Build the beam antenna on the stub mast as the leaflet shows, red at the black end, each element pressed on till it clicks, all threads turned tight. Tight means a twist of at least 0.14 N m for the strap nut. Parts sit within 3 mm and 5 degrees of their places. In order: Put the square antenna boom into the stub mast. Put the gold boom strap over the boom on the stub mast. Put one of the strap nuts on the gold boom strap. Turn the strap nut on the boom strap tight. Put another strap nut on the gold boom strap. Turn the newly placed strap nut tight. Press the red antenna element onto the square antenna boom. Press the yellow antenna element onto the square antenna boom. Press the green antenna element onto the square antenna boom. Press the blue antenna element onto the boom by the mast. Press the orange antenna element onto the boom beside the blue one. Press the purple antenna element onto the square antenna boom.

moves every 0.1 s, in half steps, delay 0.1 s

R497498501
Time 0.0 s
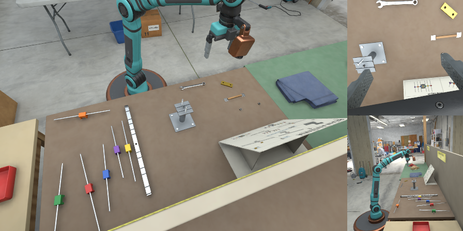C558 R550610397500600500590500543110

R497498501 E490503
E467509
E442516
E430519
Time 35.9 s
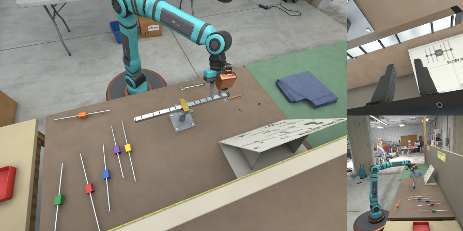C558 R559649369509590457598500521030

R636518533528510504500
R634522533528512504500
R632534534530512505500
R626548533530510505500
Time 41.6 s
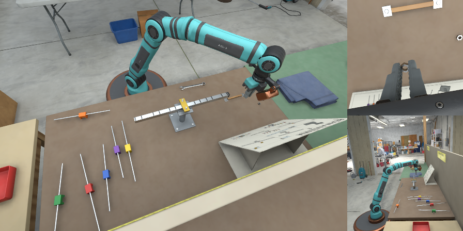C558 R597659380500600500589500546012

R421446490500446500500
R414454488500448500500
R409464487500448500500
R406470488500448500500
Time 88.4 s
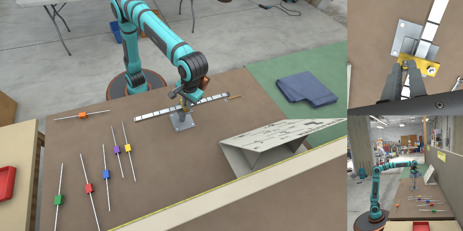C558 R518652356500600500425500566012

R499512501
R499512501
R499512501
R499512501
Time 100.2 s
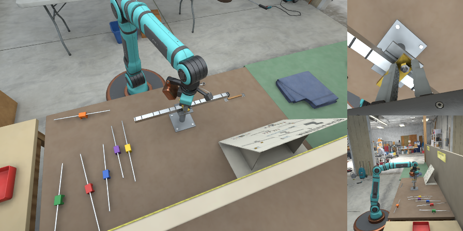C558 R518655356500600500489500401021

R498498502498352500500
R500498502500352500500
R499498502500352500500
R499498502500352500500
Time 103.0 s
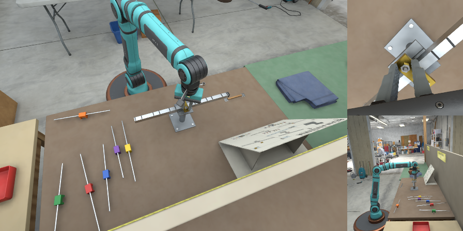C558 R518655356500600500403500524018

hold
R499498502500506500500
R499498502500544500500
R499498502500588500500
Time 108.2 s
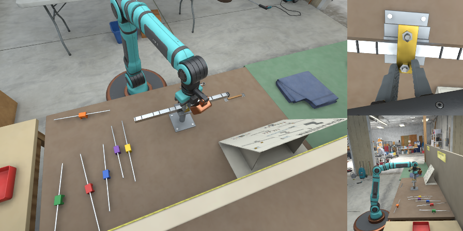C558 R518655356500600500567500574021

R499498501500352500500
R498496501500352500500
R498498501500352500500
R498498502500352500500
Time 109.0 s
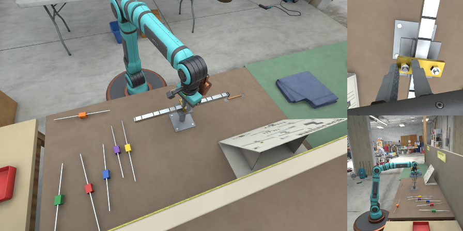C558 R518655356500600500430500571021

R498498501500396500500
hold
R498498501500474500500
hold
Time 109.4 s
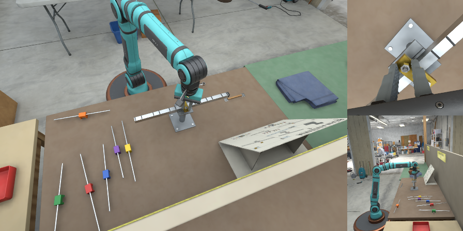C558 R518655356500600500403500525021

hold
R499498502500500500479
hold
hold
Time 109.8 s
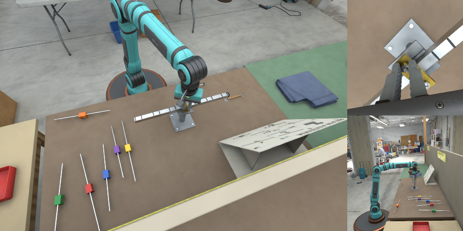C558 R518655356500600500403500523012

hold
R499496502500508500500
R499498502500544500500
R499498502500588500500
R499498502500622500500
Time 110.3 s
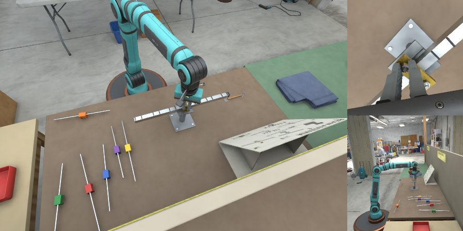C558 R518655356500600500406500534012

R499498503500638500500
R498498501500644500500
R499498501500648500500
R499498502500648500500
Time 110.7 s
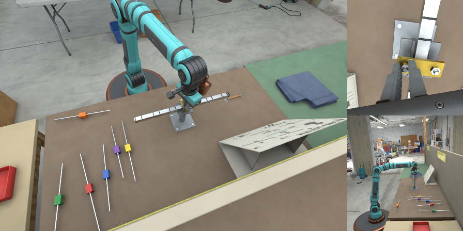C558 R518656356500600500453500588012

R499498502500648500500
R500498502500648500500
R500498502500648500500
R500498502500648500500
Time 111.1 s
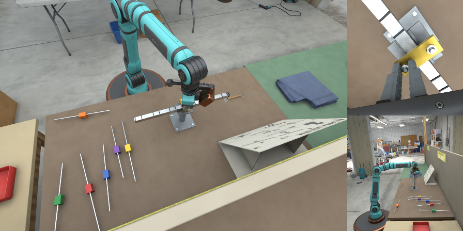C558 R518656356500600500522500598012

R500498500499648498500
R498498501499648498500
R499498501500648500500
R499498502500648500500
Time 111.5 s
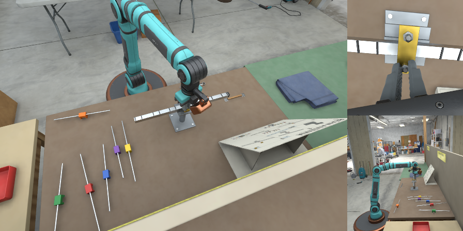C558 R518656356500600500590500543012

R499498502500648500500
R500498502500648500500
R500498500500648500500
R498498501500648500500
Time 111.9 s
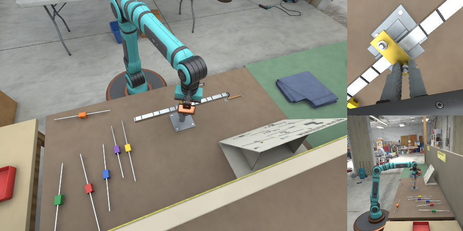C558 R518656356500600500594500465012

R498498501500648500500
R498498501500650500500
R499498502500650500500
R499498502501648498500
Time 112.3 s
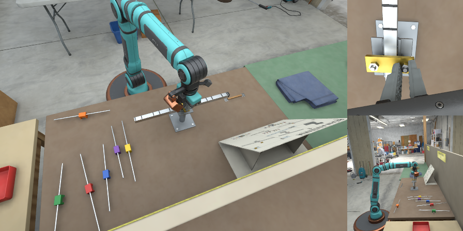C558 R518656356500600500539500408012

R499498502501648498500
R498498502500648498500
R498498502502642500500
R498498501502604499500
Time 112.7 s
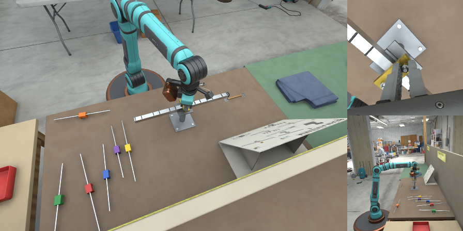C558 R518656356500600499461500408012

hold
hold
hold
hold
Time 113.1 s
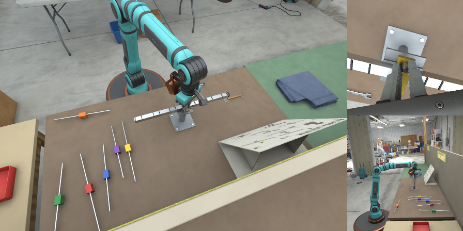C558 R518656356500600500432500427012

R499498501500502500500
hold
hold
hold
R499498501500454500510
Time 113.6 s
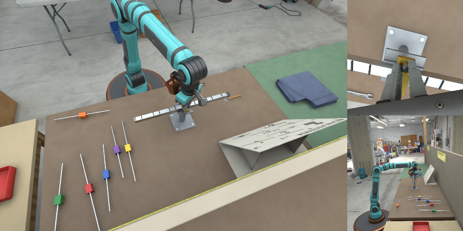C558 R518656356500600500431500428012

R499498501500410500509
R499498501500374500500
R498496501500360500500
R499496503498354501500
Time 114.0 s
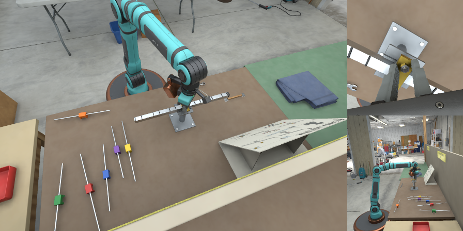C558 R518656356500600500470500405021

R498498502498352500500
R498498502498352500500
R498498502500352500500
R499498502500352500500
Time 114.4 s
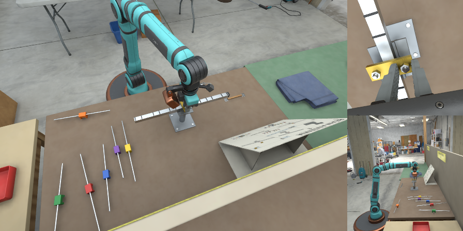C558 R518656356500600500547500412021

R499498502500352500500
R499498501499352499500
R498496501499352498500
R498496501499352498500
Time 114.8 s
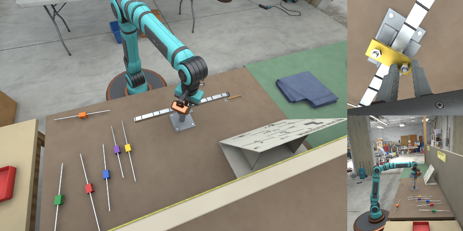C558 R518656356500600500596500473021

R498496502500352500500
R498498502500352500500
R500498502500352500500
R499498502498352499500
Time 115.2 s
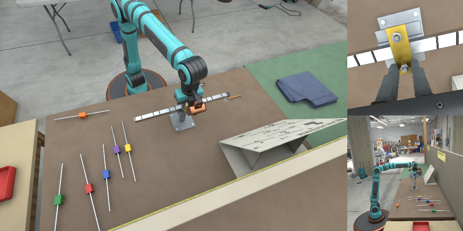C558 R518656356500600500591500542021

R499498502498352499500
R499498501500352500500
R498498501500352500500
R498498501500352500500
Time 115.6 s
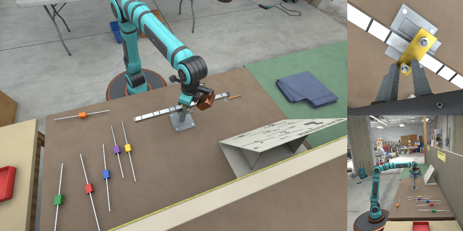C558 R518656356500600500523500597021

R498498500500352500500
R498496502500352500500
R498496501500352500500
R499498502500352500500
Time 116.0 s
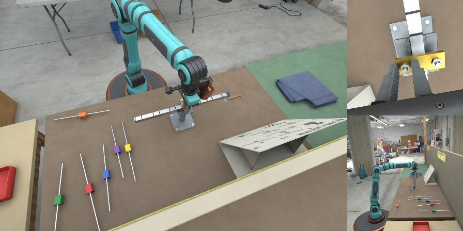C558 R518656356500600500446500584021

R499498502500360500500
R498498501500396500500
hold
R498498501500474500500
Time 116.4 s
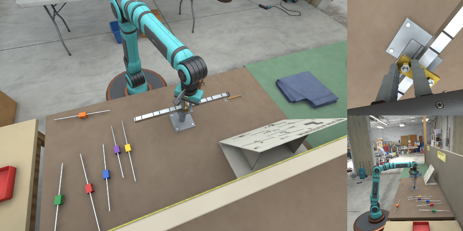C558 R518656356500600500405500530021

hold
hold
R499498502500500500479
hold
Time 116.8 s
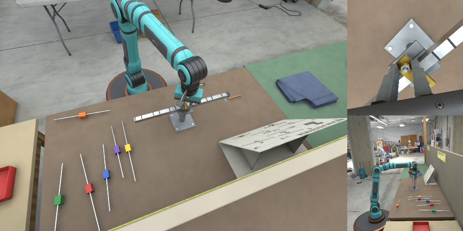C558 R518656356500600500403500523021

hold
hold
R499496502500508500500
R499496502500546500500
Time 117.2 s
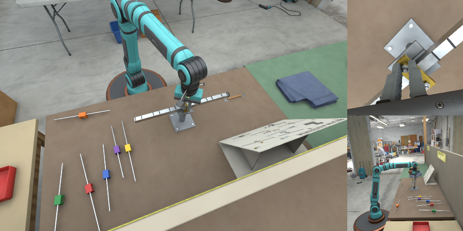C558 R518656356500600500403500524012

R499496502500592500500
R499496502500626500500
R499496503500644500500
R500498503500650500500
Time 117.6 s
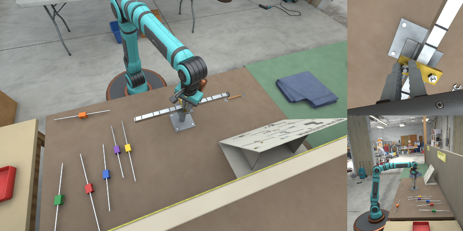C558 R518656356500600500431500572012

R499498501500652500500
R499498502500652500500
R499498502500652500500
R500498502500654500500
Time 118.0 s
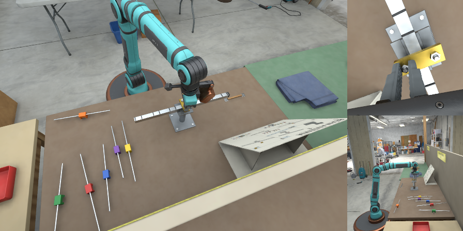C558 R518656356500600500507500600012

R500498502500654500500
R500498500500654500500
R500498500500654500500
R500498500500654500500
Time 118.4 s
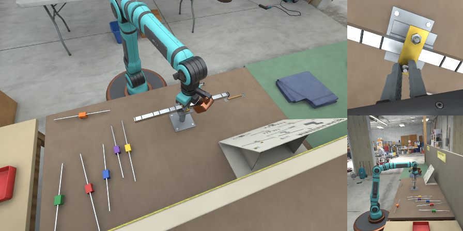C558 R518656356500600501578500562012

R500498500498654499500
R500498500498652499500
R500498500500652500500
R500498500500654500500
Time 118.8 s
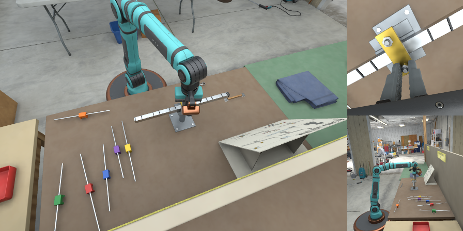C558 R518656356500600500600500494012

R498498500500654500500
R498498501500654500500
R498498501500650500500
R499498501500636500500
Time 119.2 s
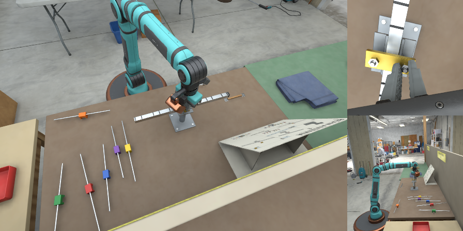C558 R518656356500600500563500422012

R499498502500620500500
R499498502500606500500
R498496502500594500500
R498496502500568500500
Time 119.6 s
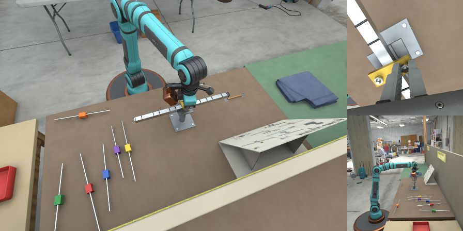C558 R518656356500600500496500400012

hold
hold
hold
hold
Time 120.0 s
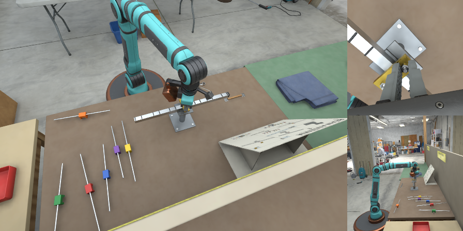C558 R518656356500600500480500402012

hold
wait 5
R498496502500502500513
hold
hold
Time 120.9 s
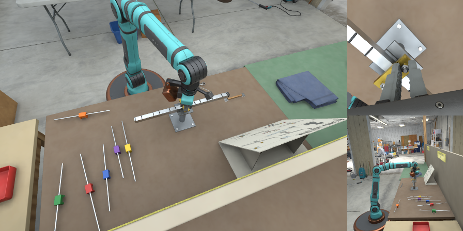C558 R518656356500600500479500402025

R498498500
R498490500
R498478500
R498474500500484500500
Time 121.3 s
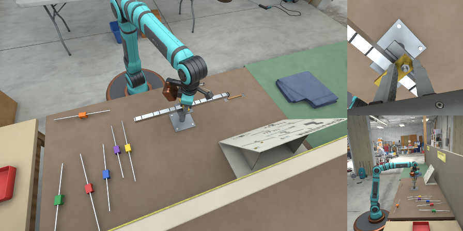C558 R518655356500600500479500402025

R498480502500452500500
R498488502500422500500
R498494502500402500500
R498492506500404500500
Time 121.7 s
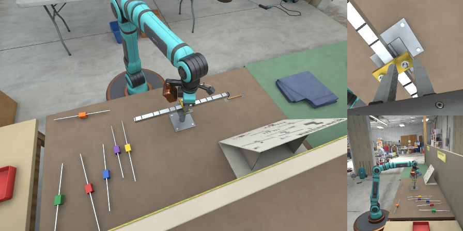C558 R518653356500600500511500401025

R494486513500420500500
R490482524500436500500
R487486536498444499500
R485490541498446499500
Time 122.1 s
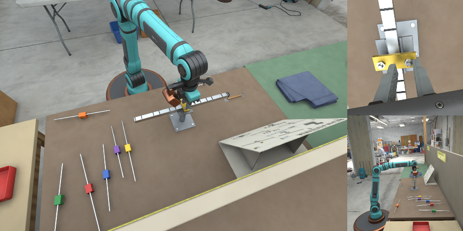C558 R517651359500600500550500413025

R483494546498446499500
R484502542500446500500
R486510537500448500500
R490520529500454500500
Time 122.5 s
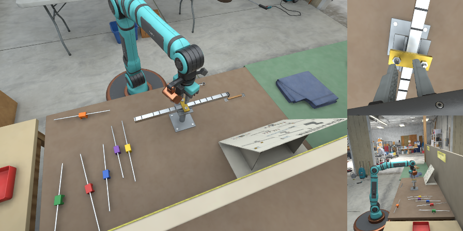C558 R515651365500600500570500429025

R492528518500466500500
R496526511500478500500
R498518504500488500500
hold
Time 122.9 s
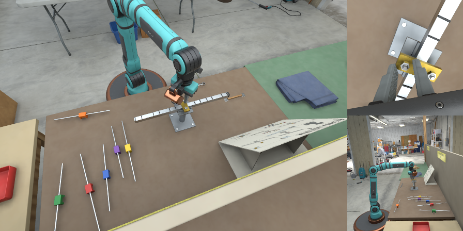C558 R514655367500600500583500444025

hold
hold
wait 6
R498498501500500500475
hold
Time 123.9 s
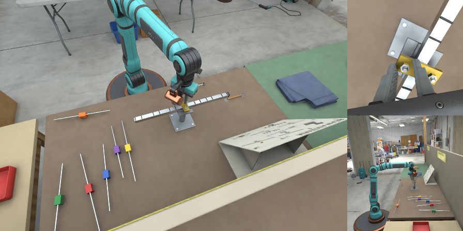C558 R514656367500600500583500444025

hold
hold
R498498501500512500500
R498498501500532500500
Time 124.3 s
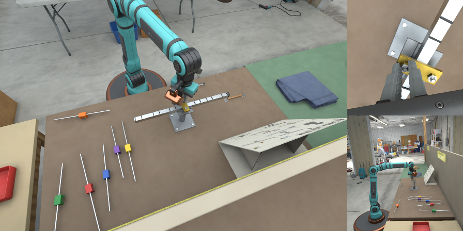C558 R514656367500600500583500444012

R498498501500552500500
R498498501500564500500
R498498501500558500500
hold
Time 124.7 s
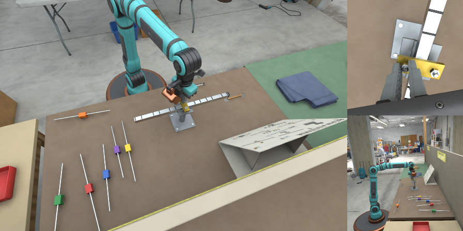C558 R514656367500600500563500422012

R499498502500520500500
hold
hold
hold
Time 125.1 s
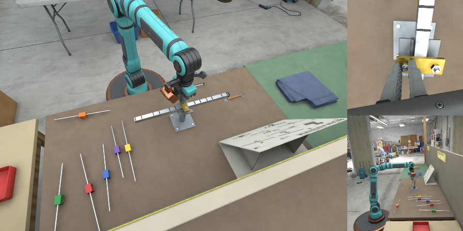C558 R514656367500600500557500418012

hold
R499498502500502500513
hold
hold
hold
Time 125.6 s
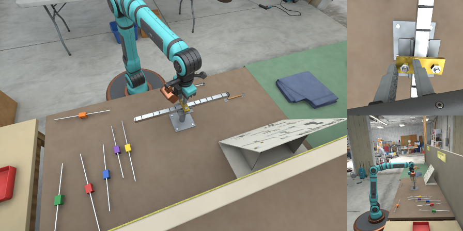C558 R514656367500600500556500417025

R499490502
R499478502
R494462498498498499518
R487446491497494501500
R465444474494486506500
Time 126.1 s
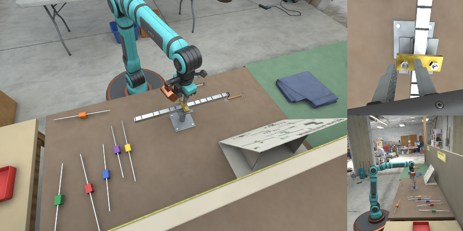C558 R513651367500600500557500418043

R435454450489474512500
R411474429486466517500
R394494415484460518500
R388508412482458518500
